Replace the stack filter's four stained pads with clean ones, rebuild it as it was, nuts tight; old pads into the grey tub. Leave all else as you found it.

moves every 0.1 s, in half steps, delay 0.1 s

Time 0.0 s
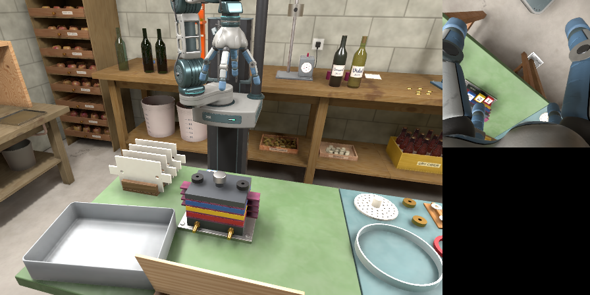C529 R505560474500600500597500475160t500407658i593500658m500593658r407500658e465502533

hold
R472500500
R427500497
R394500496
R386500496
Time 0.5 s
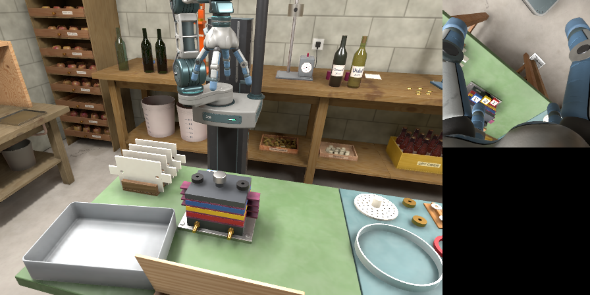C529 R492560474500600500597500475160t500407658i593500658m500593658r407500658e462503538

R387498495
R386496496
R386494496
R390494494
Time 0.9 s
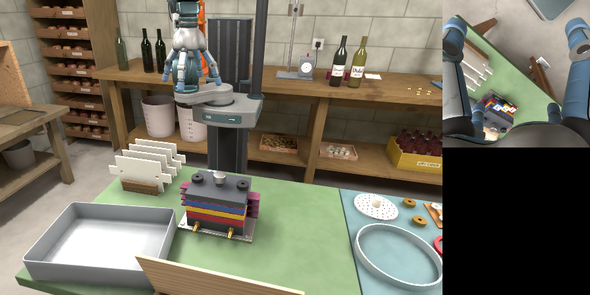C529 R468561473501600500597499476160t500407658i593500658m500593658r407500658e459502544

R420494496
R464492499
hold
R503492500
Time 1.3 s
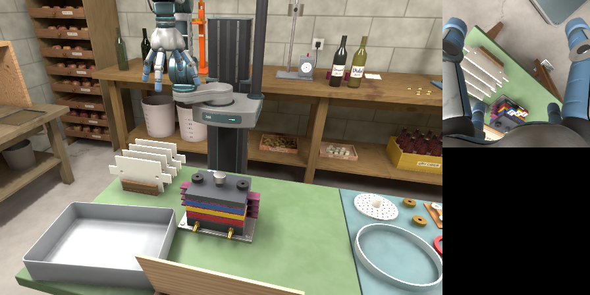C529 R457561472501600500597499475160t500407658i593500658m500593658r407500658e458502544

hold
hold
hold
hold
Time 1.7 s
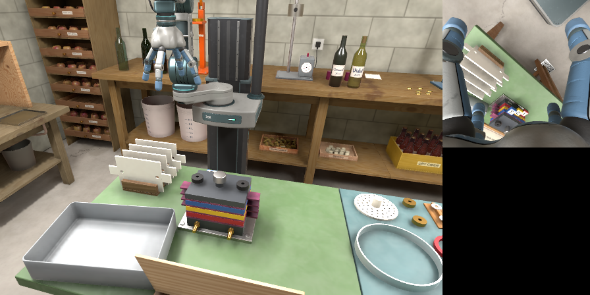C529 R457560472500600500597500475160t500407658i593500658m500593658r407500658e459502544

R500498500
R500488500e500488500
R500474500e500474500
R500468500e500466500
R500474500e500472500
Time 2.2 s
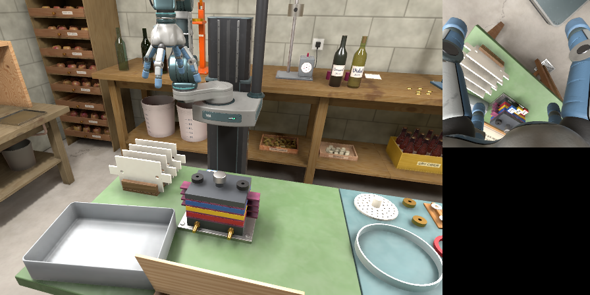C529 R457557472500600500597500475160t500407658i593500658m500593658r407500658e459500544

R500486500e500484500
Re500496500
hold
hold
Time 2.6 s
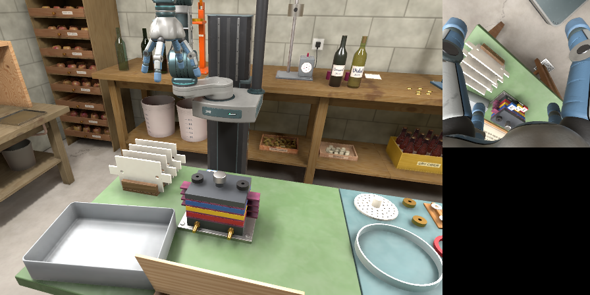C529 R457554472500600500597500475160t500407658i593500658m500593658r407500658e459496544

hold
hold
B500500505
B500500514
B500500526
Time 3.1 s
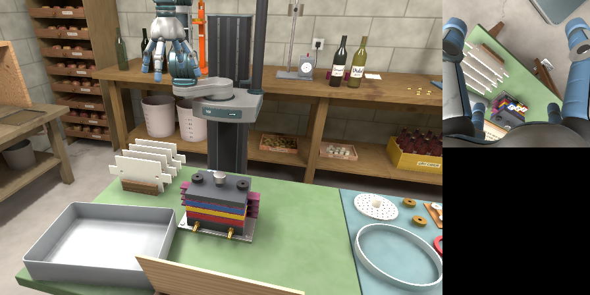C529 R459554472500600500597500477160t500407658i593500658m500593658r407500658e459496543

B500500535
R503500500 B500500544
B500500551
B500500559
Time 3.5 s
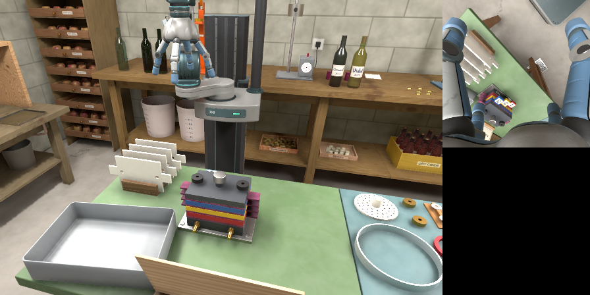C529 R473554467500600500599500490160t500407658i593500658m500593658r407500658e464496538

B500500565
B500500570
B500500574
B500500577
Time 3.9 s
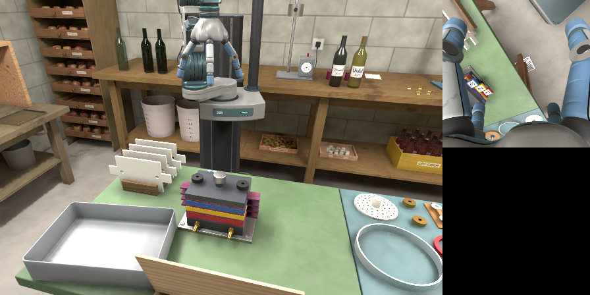C529 R496554464500600500599500511160t500407658i593500658m500593658r407500658e472496532

B500500578
B500500579
B500500578
B500500575
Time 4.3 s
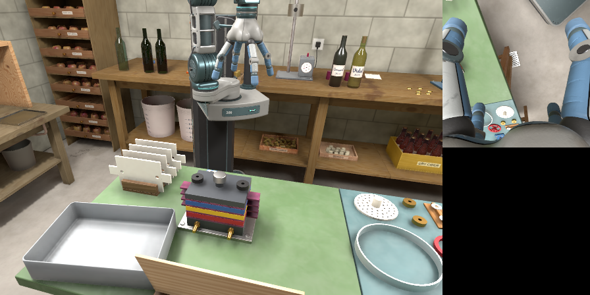C529 R523554467500600500594500535160t500407658i593500658m500593658r407500658e484496527

B500500571
B500500567
B500500561
B500500553
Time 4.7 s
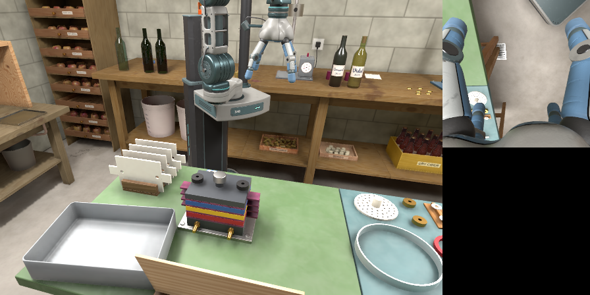C529 R545554474500600500585500553160t500407658i593500658m500593658r407500658e494496525

B500500545
B500500537
B500500527
R498500499 B500500517
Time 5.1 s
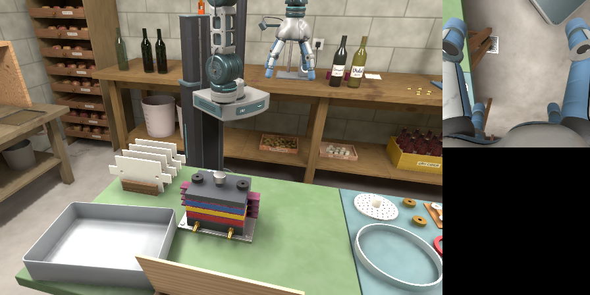C529 R557554481500600500578500563160t500407658i593500658m500593658r407500658e500496524

B500500508
R498500499 B505500502
B515500499
B528500499
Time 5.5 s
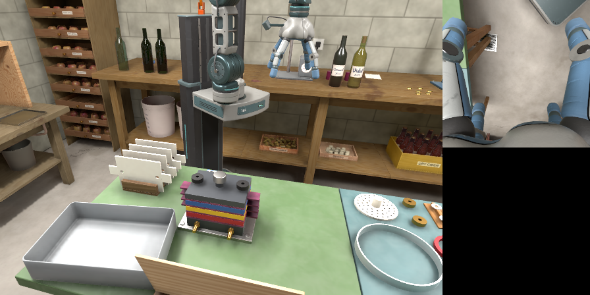C529 R559553479500600500577500564160t500407658i593500658m500593658r407500658e503496522

B540500499
B549500499
B555500499
B560500499
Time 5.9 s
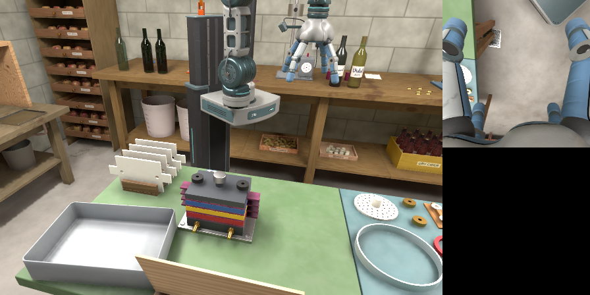C529 R573554463500600500577500564160t500407658i593500658m500593658r407500658e516496506

B562500499
B561500499
B557500500
B550500500
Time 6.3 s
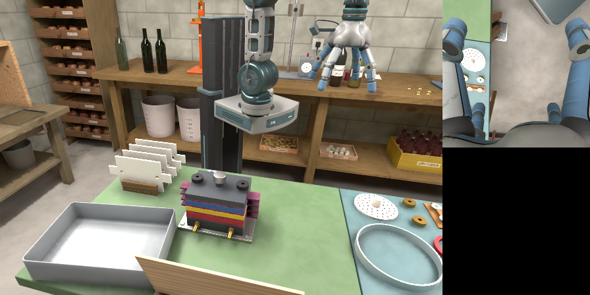C529 R590554442500600500577500564160t500407658i593500658m500593658r407500658e533496486

B541500500
B531500499
B520500500
B508500499
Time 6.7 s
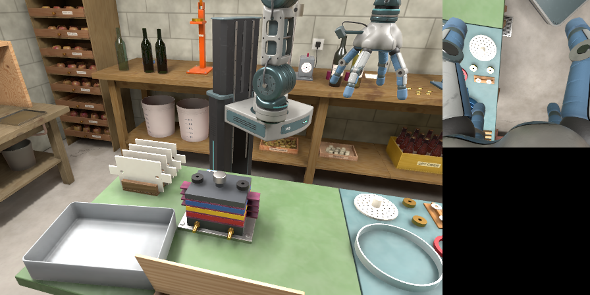C529 R599554431500600500577500564160t500407658i593500658m500593658r407500658e541496476

B500500494
B499500485
B500500473
R500502497 B500500463
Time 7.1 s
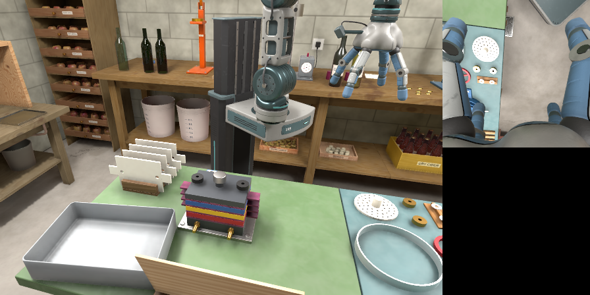C529 R595554428500600500580500560160t500407658i593500658m500593658r407500658e540496474

B500500454
B500500446
R500500497 B500500439
B500500434
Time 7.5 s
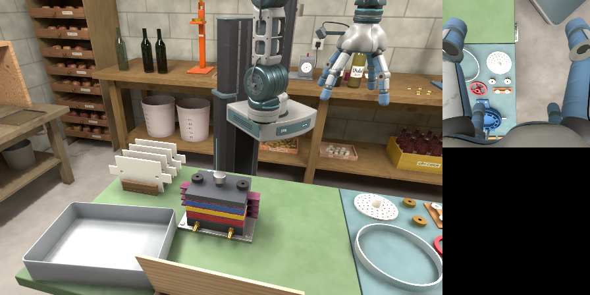C529 R581554422500600500587500549160t500407658i593500658m500593658r407500658e534496475

B500500429
B500500425
B500500422
R499500502 B500500421
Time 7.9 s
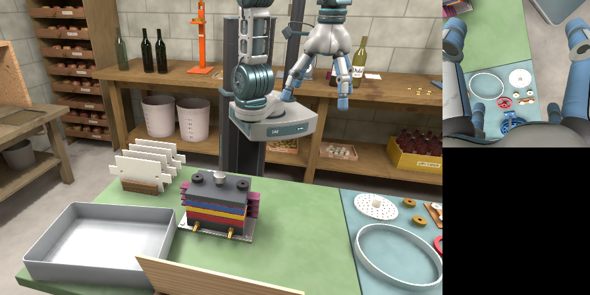C529 R554554415500600500597500525160t500407658i593500658m500593658r407500658e521496478

B500500422
B500500424
B500500428
B500500432
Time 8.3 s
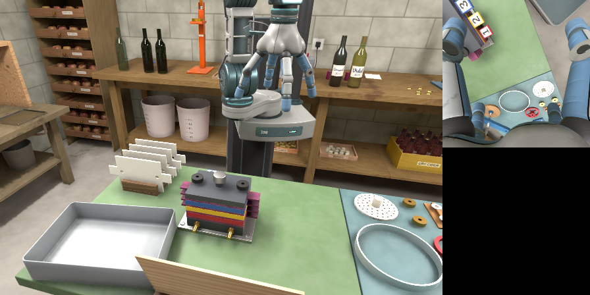C529 R527554415500600500600500502160t500407658i593500658m500593658r407500658e510496485

B500500438
B500500445
B500500454
R501500498 B500500462
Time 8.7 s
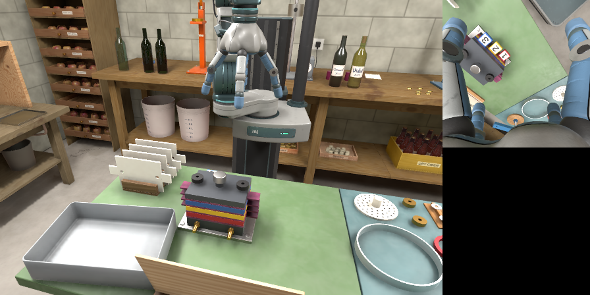C529 R508554419500600500599500485160t500407658i593500658m500593658r407500658e504496490

B500500472
B500500482
R503498500 B500500492
hold
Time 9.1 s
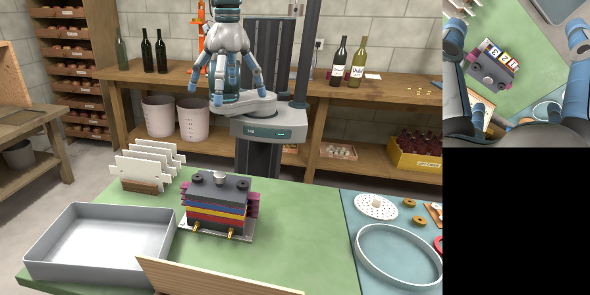C529 R502554421500600500598500479160t500407658i593500658m500593658r407500658e501496493

hold
hold
R483526467500516500500t500503500i497500500m500497500r503500500
R467552433500532500500t500512500i488500500m500488500r512500500
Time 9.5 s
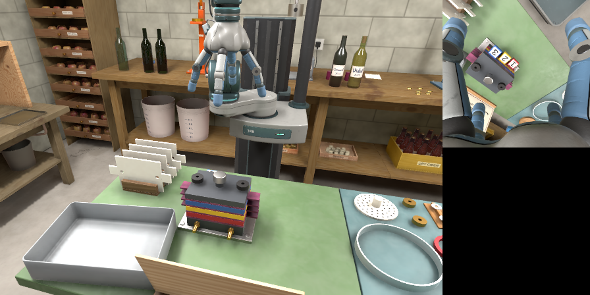C529 R501555419500600500597500474160t500407658i593500658m500593658r407500658e502496490

R460566417500538500500t500512500
R458566419499540502500t500511500i489500500m500489500r511500500
R457566420499540502500t500511499i490500499m500490499r510500499
R460566417497540500500t500511500i489500500m500489500r511500500
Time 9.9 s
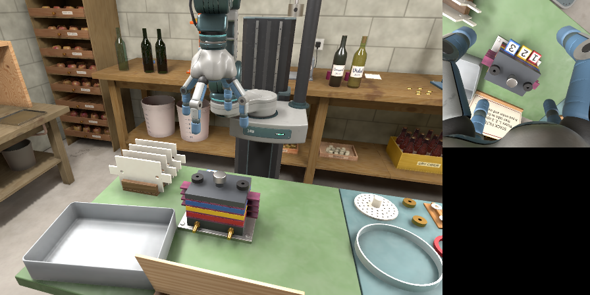C529 R492569401500600501586500448136t500423658i578500658m500578658r422500658e501498472

R458564419497540500500t500511500i489500500m500489500r511500500
R460558426499542502500t500512500i489500500m500489500r511500500
R474538453499564502500t500511500i489500500m500489500r511500500
R491514482499588502500t500511500i489500500m500489500r511500500
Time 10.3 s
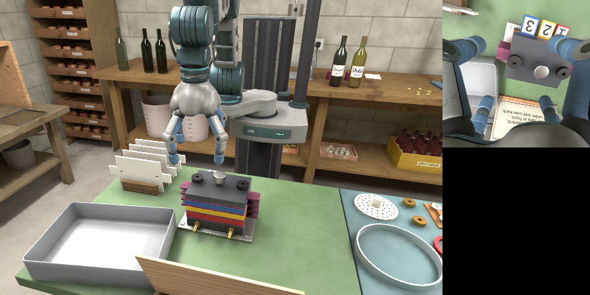C529 R485581387500600501561501421108t500438658i565500658m500565658r435500658e499503456

R500498500499600502500t500512500i489500500m500489500r511500500
R500498500499600502500t500512500i489500500m500489500r511500500
R501500498499600502500t500512500i488500500m500488500r512500500
R500500500499602502500t500512500i488500500m500488500r512500500
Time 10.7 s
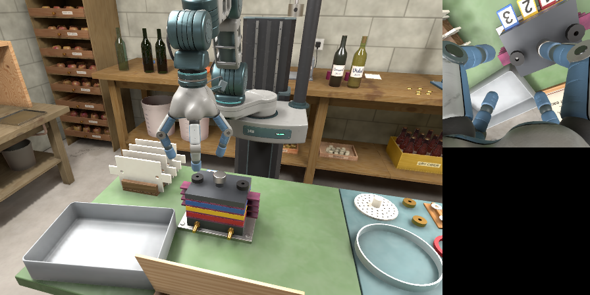C529 R485581387500600500492500400081t500452658i552500658m500552658r448500658e501502455

R500500500500602500500t500513500i488500500m500488500r512500500
R500500500498600499500t500513500i487500500m500487500r513500500e502498501
R500500500498600499500t500513500i487500500m500487500r513500500
R499498502500600500500t500513500i487500500m500487500r513500500
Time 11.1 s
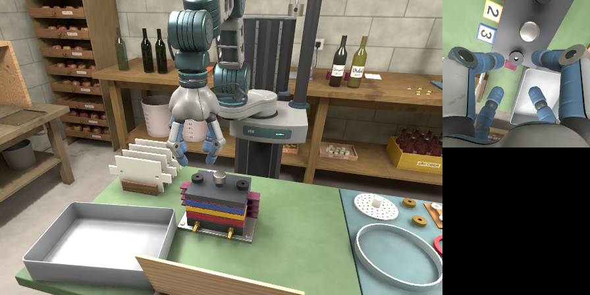C529 R485581387500600500425500433050t500468658i538500658m500538658r462500658e502501455

R500500500500600500500t500513500i487500500m500487500r513500500
R500500500500602500500t500506499i487500499m500487499r513500499
R499500502500602500500t500506499i487500499m500487499r513500499
R500500500500602500500t500504499i495500498m500495498r505500498
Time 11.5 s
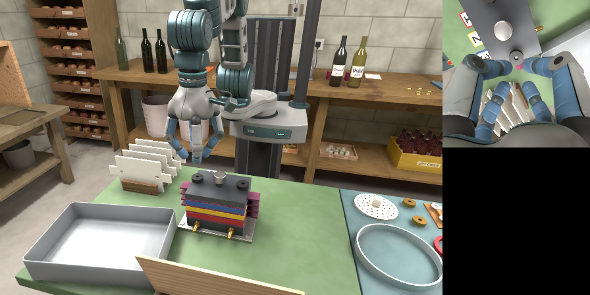C529 R485581387500600500400500502024t500480657i522500657m500522657r478500657e505501454

R501500498500600500500t500503500i496500500m500496500r504500500
R500500500500600500500t500502499i496500498m500496498r504500498
R500500500500602500500t500505497i489500496m500489496r511500496e507498498
R500500500500602500500t500501500i499500500m500499500r501500500
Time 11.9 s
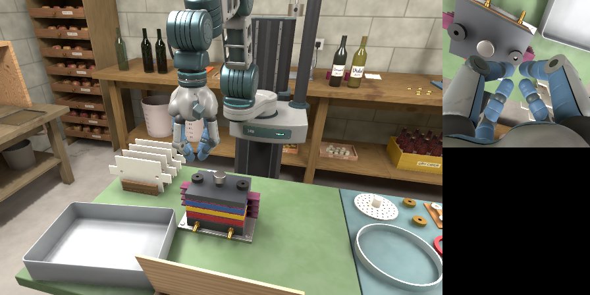C529 R485581387500600500429500570013t500484656i516500656m500516655r484500656e507500453

R499500502500600500500t500504499i495500498m500495498r505500498
R502500501500594500500t500496502i505500503m500505503r495500503
R503498500500560500500t500501499i497500499m500497499r503500499
R500498500500522500500t500497501i504500502m500504502r496500502
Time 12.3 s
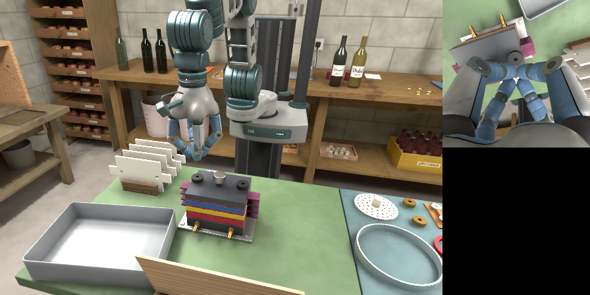C529 R485581387500600500484500599012t500484656i515500656m500515656r485500656e509500453

Rt500503499i497500498m500497498r503500498
Rt500506497i491500495m500491495r509500495
Rt500508496i488500493m500488493r512500493
Rt500502498i495500497m500495497r505500497
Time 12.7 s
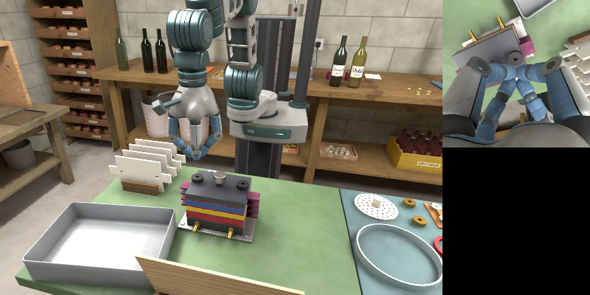C529 R485581387500600500485500599003t500488654i511500653m500511653r489500653e510500453

Rt500493502i506500502m500506502r494500502
Rt500488503i513500504m500513504r487500504
Rt500489503i513500504m500512504r487500504
hold
Ri504500501m500504501r496500501
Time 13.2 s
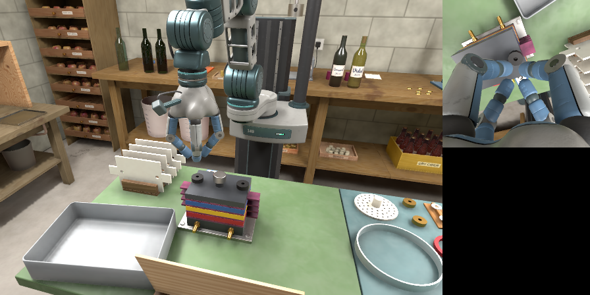C529 R485581387500600500485500599026t500477657i522500657m500522657r478500657e510500453

hold
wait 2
Rt500505500i495500500m500495500r505500500
hold
Rt500505500i495500500m500495500r505500500
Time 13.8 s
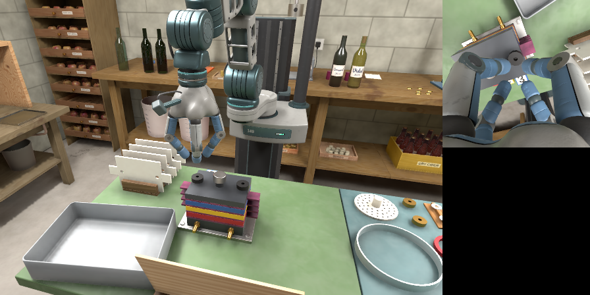C529 R485581387500600500485500599028t500477657i524500657m500524658r476500657e510500453

Rt500502499i497500499m500497499r503500499
Rt500505497i491500496m500491496r509500496
Rt500502499i496500498m500496498r504500498
Rt500505498i491500496m500491496r509500496
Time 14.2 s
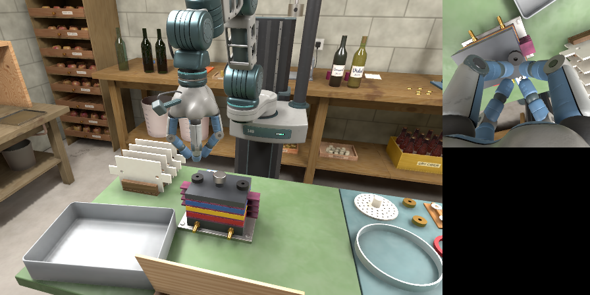C529 R485581387500600500485500599013t500483656i516500656m500516656r484500656e510500453

Rt500508497i488500494m500488494r512500494
Rt500508496i488500493m500487493r512500493
Rt500506497i490500495r510500495
Rt500494503i508500504m500507504r492500504
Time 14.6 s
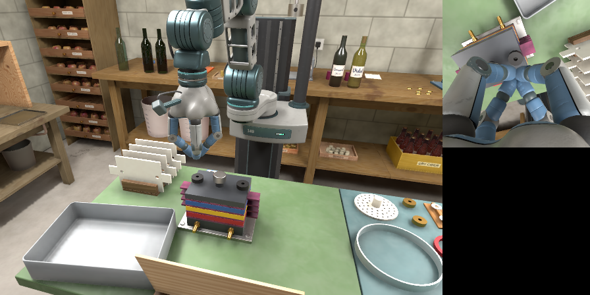C529 R485581387500600500485500599003t500488654i510500653m500511654r490500653e510500453

R500524500500514500500
R501568498500540500500t500495503
R501584498500546500500i503500502r497500502
R500564500500528500500
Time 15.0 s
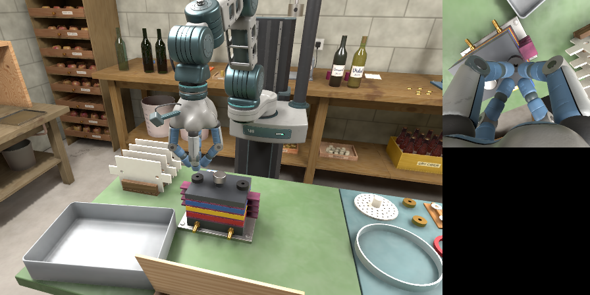C529 R485592386500600500506500600016t500482657i517500657m500517657r483500657e509501449

R502534501500510500500
R500512500
hold
hold
R500510500500454500500
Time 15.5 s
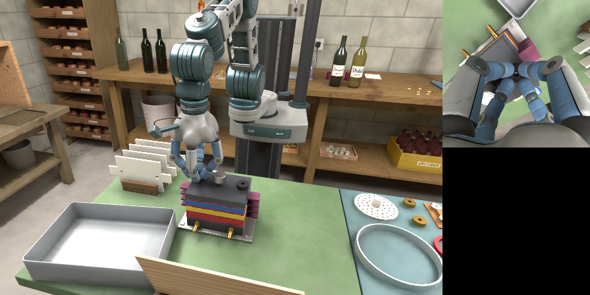C529 R485595387500600500511500599016t500482657i517500657m500517657r483500657e509502448

R500510500502408501500
R500510500502388501500i501500500r499500500
R500510500500386500500m500501500e479504506
R500510500501384498500e476506506
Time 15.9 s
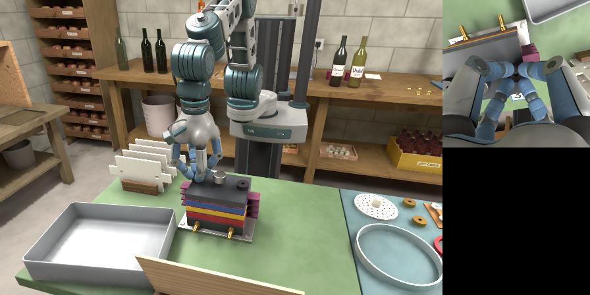C529 R485595386499600500450500587016t500483657i518500657m500517657r483500657e507502449

R500510500501384498500
R500510500500386500500
R500510500500386500500i501500501m500501501r499500501
R500510500502386501500
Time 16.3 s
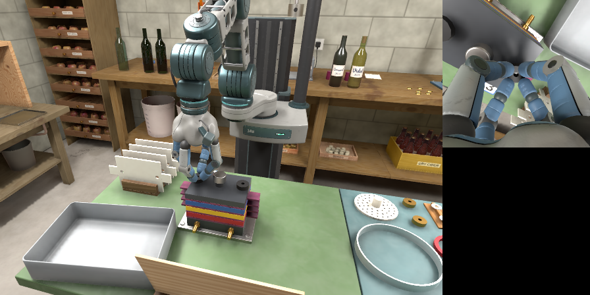C529 R485595386500600499402500521016t500483657i518500657m500518657r482500657e504503451

R500510500502386501500t500499501
R500510500503384500500
R500510500501384498500
R500510500501386498500r499500501
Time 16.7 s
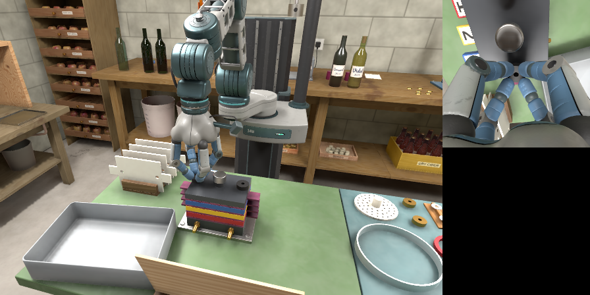C529 R485595386500600500419500442016t500483657i518500657m500518657r482500657e502503451

R499510502500386500500
R499510502502386501500
R500510500502386501500
R500510500500384500500
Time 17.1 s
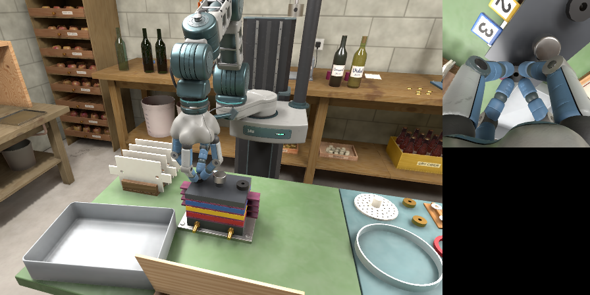C529 R485595386500600500478500402016t500483657i518500657m500518657r483500657e500504452

R499510502500384500500r499500501
R499510502502386501500i501500501e486510504
R500510500502386501500
R499510502501386498500
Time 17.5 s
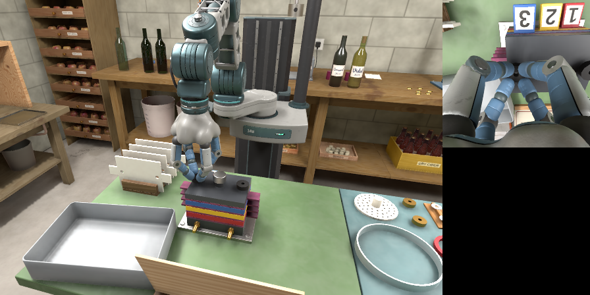C529 R485595386499600500566500425016t500482658i518500657m500518657r483500658e498505453

R500510500501386498500
R500510500502386501500
R500510500502384501500
R499510502500384500500r498500501
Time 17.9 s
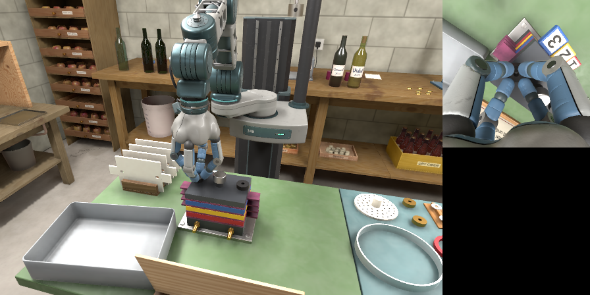C529 R485595386500600500600500498016t500482658i518500658m500518657r483500658e497506453

R499510502500386500500t500499500
R500510500500386500500
R500510500503392500500
R500510500503432500500
